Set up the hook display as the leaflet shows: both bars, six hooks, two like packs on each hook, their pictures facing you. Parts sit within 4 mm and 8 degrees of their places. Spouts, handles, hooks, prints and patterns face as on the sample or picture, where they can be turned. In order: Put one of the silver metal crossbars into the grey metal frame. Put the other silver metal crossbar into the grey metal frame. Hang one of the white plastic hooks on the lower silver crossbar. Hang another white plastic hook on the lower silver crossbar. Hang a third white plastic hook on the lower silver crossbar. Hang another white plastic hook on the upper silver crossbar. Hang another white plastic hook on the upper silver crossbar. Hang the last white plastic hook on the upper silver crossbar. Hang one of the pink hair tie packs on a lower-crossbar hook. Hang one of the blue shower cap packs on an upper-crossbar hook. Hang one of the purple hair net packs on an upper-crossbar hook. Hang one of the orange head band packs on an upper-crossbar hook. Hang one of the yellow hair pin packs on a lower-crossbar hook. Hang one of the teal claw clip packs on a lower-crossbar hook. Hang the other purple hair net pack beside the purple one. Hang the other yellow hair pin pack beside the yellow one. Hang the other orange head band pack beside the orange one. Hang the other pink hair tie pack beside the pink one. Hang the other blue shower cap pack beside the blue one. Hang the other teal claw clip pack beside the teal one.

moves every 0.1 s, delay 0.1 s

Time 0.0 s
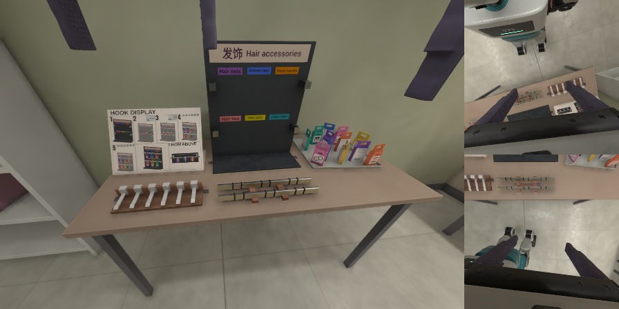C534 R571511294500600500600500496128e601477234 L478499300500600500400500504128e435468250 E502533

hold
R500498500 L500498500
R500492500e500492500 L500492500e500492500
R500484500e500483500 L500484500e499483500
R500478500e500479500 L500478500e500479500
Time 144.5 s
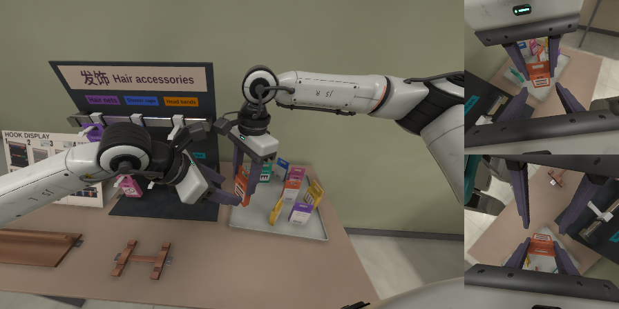C539 R509586323493600495448500585057e587524313 L500585318555577534552500415074e397552265 E482538

L513518508
L515521509
L514520508
L510515506500499499500
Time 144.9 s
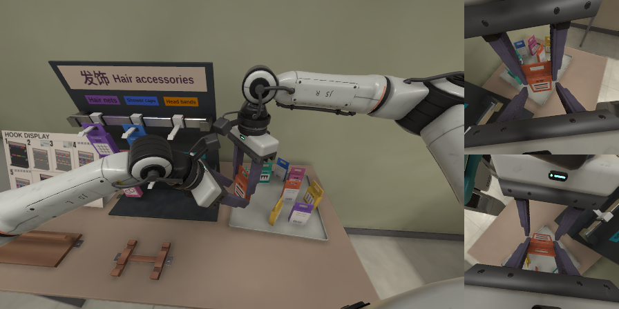C539 R509586323493600495448500585057e587524313 L506593322555577533552500415074e401555267 E482538

L506509504500499499479
L503504502
hold
hold
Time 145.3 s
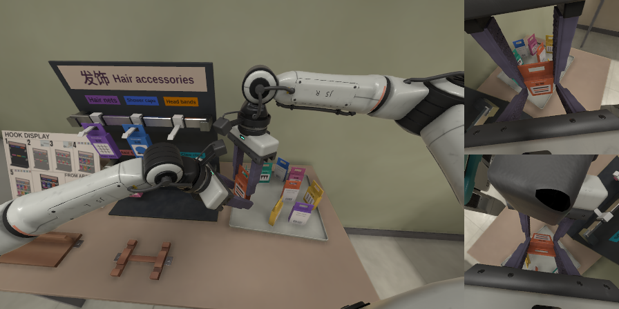C539 R509586323493600495448500585057e587524313 L508597323555576534553500415074e404558268 E482538

hold
hold
R500500500500500500516
hold
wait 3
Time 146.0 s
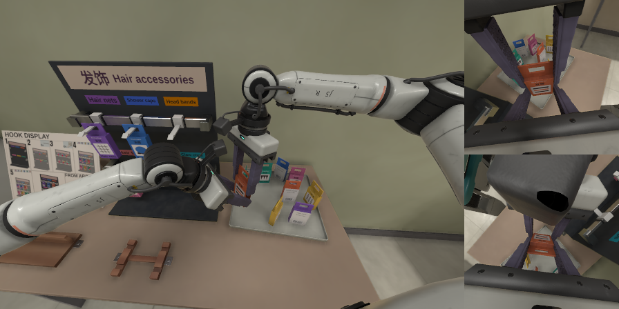C539 R509586323493600495448500585059e587524313 L508597323555576534553500415057e404558268 E482538

hold
R500499500
R500493500
R501484501
R503473502e502486496
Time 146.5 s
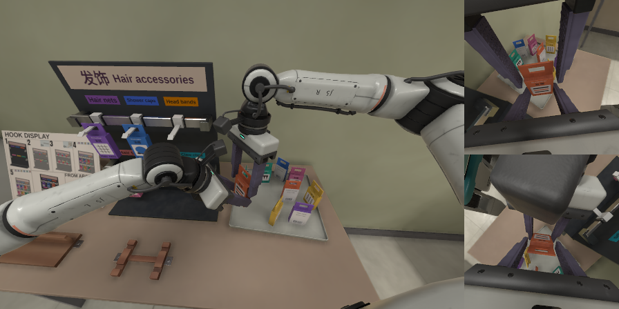C539 R509585323493600495448500585073e587524313 L508597323555576534553500415057e404558268 E482538

R505467502500501501500 L499500499
R512477504499502502500 L497498498500498500500
R520495506497502504500 L492496496500495500500
R529516509496504507500 L482491492500489499500
